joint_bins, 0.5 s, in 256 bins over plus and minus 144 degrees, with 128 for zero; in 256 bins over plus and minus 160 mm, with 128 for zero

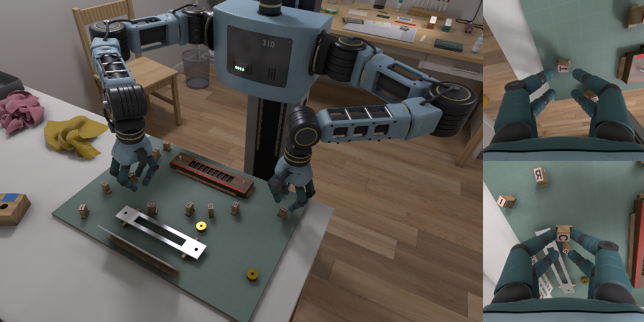R joints 93 26 -93 82 87 -91 -107, 538 -116 99, 5 -9 -99, -95 29 -8, 15, tips 19 -15 131, 19 16 131, -19 15 131, -19 -15 131. L joints 90 68 -97 128 -94 85 -42, 376 230 62, 0 0 -100, -21 -98 0, 24, tips 19 20 131, 19 -20 131, -19 -20 131, -19 20 131. Torso joints 626. Base. Camera 915 352 659, -67 -32 -66, -46 89 4

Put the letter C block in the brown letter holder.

130 125 126 150 126 125 143 1 128 128 128 128 127 128 128 128 128 128 128 128 129 128 127 128 128 127 128 55 128 128 128 128 128 128 128 128 128 128 128 128 129 128 128 128
